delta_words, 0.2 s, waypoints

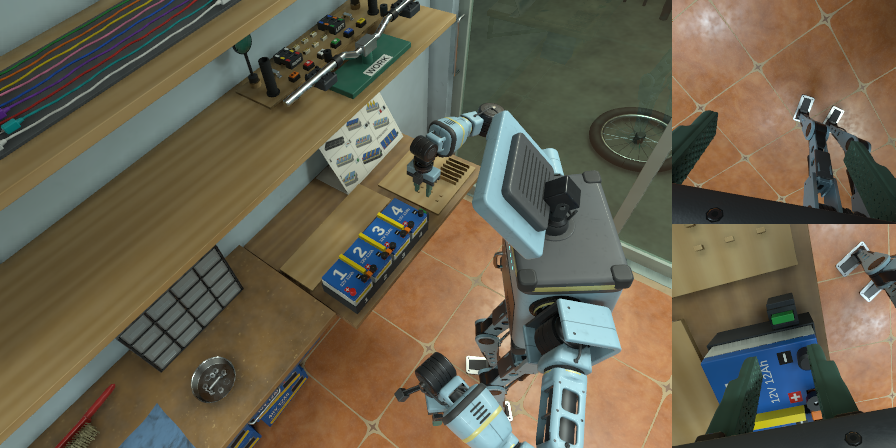R 141 1282 1095, -1 100 -2, 77 -1 -64, 38. L 80 1244 341, 0 100 0, -5 0 100, 104. Base. Camera 1474, -11 79 60, 99 14 0

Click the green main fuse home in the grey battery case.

done
